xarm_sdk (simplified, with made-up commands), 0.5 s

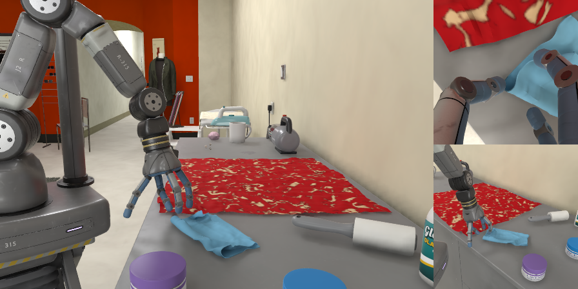R 206 276 35, 27 8 -96, 96 -10 26, 36, tips 0 -10 123, 43 0 129, 0 40 123, -96 0 108. Camera 846 -82 316, -78 59 -19, 60 80 0
arm.set_servo_cartesian([205.7, 276.1, 34.9, 165.0, -6.0, 85.4])
arm.set_gripper_position(242)
arm.move_thumb(0.0, -9.6, 122.9)
arm.move_index(42.8, 0.0, 128.6)
arm.move_middle(0.0, 39.7, 123.3)
arm.move_ring(-96.0, 0.0, 108.0)

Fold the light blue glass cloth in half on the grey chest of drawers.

arm.set_servo_cartesian([208.4, 275.6, 12.1, 165.0, -6.0, 85.4])
arm.set_gripper_position(246)
arm.move_thumb(0.0, -9.9, 123.0)
arm.move_index(31.8, 0.0, 125.2)
arm.move_middle(0.0, 39.9, 123.1)
arm.move_ring(-97.8, 0.0, 106.2)
